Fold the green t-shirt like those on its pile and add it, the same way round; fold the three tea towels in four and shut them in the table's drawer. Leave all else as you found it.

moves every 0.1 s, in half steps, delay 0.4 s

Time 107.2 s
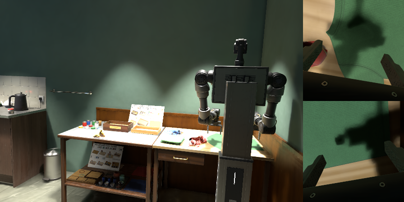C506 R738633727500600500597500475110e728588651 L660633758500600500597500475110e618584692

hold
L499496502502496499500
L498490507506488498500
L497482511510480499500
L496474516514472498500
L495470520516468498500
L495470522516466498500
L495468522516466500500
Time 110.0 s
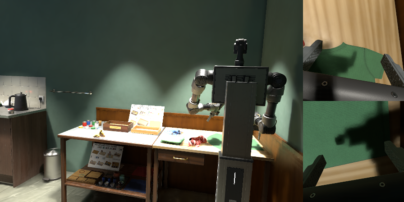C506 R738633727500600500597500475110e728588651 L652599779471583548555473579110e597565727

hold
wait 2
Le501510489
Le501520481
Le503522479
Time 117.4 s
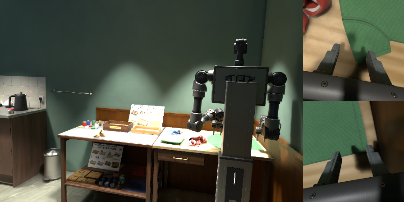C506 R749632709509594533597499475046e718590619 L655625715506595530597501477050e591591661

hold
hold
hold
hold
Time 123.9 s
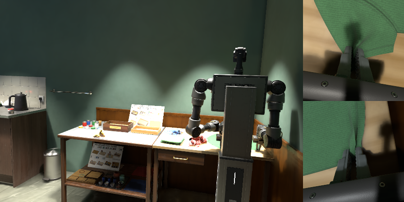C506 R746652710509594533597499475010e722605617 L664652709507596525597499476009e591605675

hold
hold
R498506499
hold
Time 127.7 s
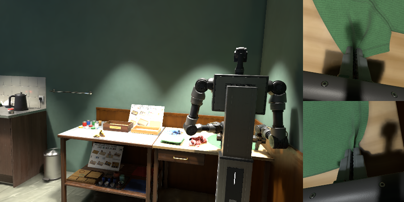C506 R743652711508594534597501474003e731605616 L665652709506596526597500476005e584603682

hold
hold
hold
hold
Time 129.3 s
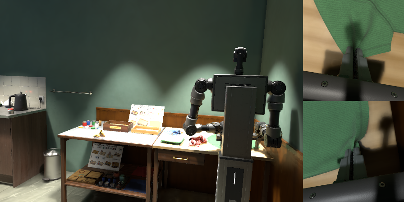C506 R744647714507596527597500475003e725606623 L665652709507596526597500476005e584603682

hold
hold
hold
L499490504
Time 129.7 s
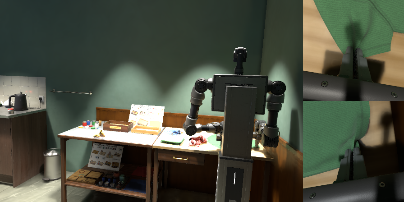C506 R744646714506597525597500475003e721606626 L665652709507596526597500476005e584603682

R501500502e514500496 L500478508
R499496504e515500500 L502466516
R502494506498502499500e510500508 L504458522499502502500
R502492508e504500515 L505458528
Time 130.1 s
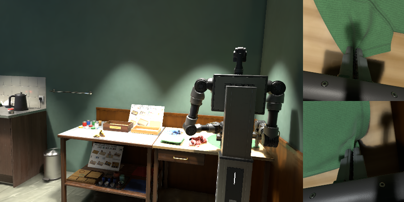C506 R744646714506597525597500475003e722606626 L665652709507596526597500476005e584603682

R503492510498500501500e498500517 L509460533
R503492512499500502500e497500519 L508466539
R504492514496500501500e501500520 L509470543
R504494514 L510474547
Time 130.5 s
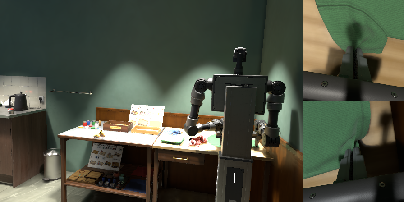C506 R744645715507597524597499474003e724606627 L665645713506597525597500475005e586603680

R504494514 L512478546
R504496514496500501500 L511482549
R504496515 L511488549
R505496517496500501500 L511490551
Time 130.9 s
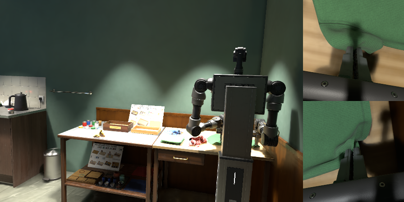C506 R745644717506597523597500475003e723606631 L667639720506597525597500475005e592604680

R504498515496500501500 L511492549
R503498512 L510494539
R502500508498500501500 L507496527
L504496514
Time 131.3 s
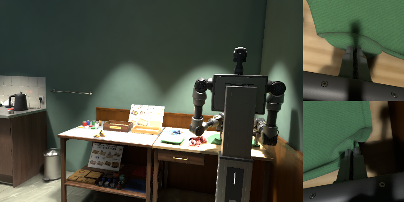C506 R746643720506598521597500475003e724606635 L669635731506597524597500475005e599604682

L499498504
hold
hold
hold
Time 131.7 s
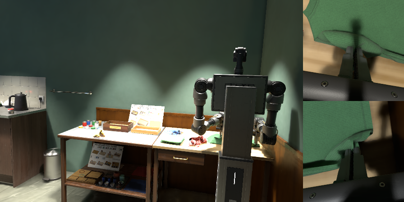C506 R746643723505598519597500475003e725605639 L671634738506597524597500475005e604603685

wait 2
R500500500
Re502492499 L500502500e496492499
R500502500e503482497 Le493482498
Re507472494 Le493474496
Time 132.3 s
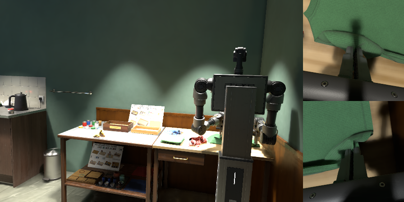C506 R746643723505598519597500475003e725605639 L671634739506597525597500475005e604603686

Re506468492 Le492468494
Re507464494 Le492464494
R500500500e507464494 Le493466496
R500498500e507468494 L500500500e495470495
Re505476497 L500498500e495476497
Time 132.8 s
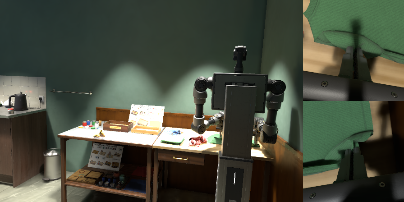C506 R746643723505598518597500475003e726602638 L671634739506597525597501475005e604600685

Le498486499
hold
hold
hold
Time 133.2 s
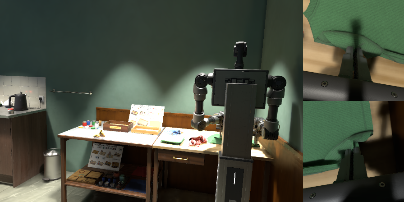C506 R746643723505598519597500475003e727595637 L671634739506597525597501475005e602592684

hold
hold
R502498506496500501500 L503498510498500501500
R503496512494500502500 L506498521494500502500
R505496519490498503500 L509498535490500503500
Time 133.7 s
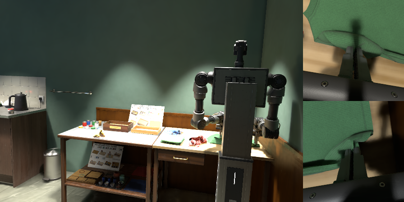C506 R746643723505598519597500475003e727593637 L671634739506597525597500475005e602591684

R506496523488498503500 L512500545488498503500
R509498527486500504500 L512502546486498502500
R509498525484500502500 L510502547486500502500
R508500523482500503500 L510504545486500504500
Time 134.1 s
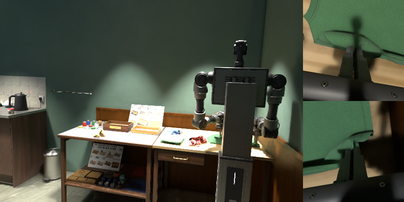C506 R746642724504599516597500475003e727593639 L672634741505597522597500475005e605591684

R506502521481500505500 L510506545487500505500
R506504521479500506500 L509510543486500504500
R505504519479500506500 L509512541488500503500
R506504517477500506500 L508514537488500503500
